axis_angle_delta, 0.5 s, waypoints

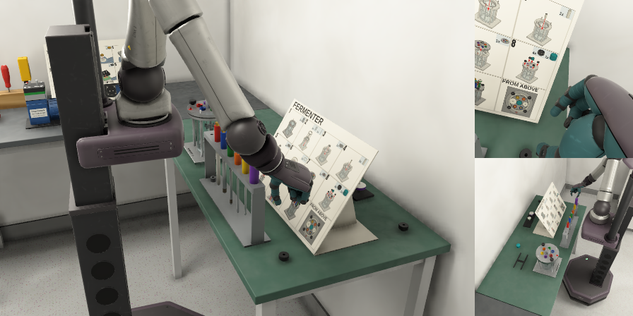R 344 -313 173, 4 26 -96, 99 -14 1, 23, tips 15 20 124, 15 73 125, 7 43 74, -10 40 66, -21 39 59. Base. Camera -28 -1142 711, 26 86 -43, 96 -29 0

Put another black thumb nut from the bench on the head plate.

position: -0.7 -0.4 -11.8; rotation: 0.10 0.12 -0.99 1.5; gripper: 2.3; thumb: 0.0 0.0 0.0; index: 0.0 0.0 0.0; middle: -0.1 0.0 0.0; ring: 0.0 0.0 0.0; little: 0.0 0.0 0.0
base: 0.0 0.0 0.0
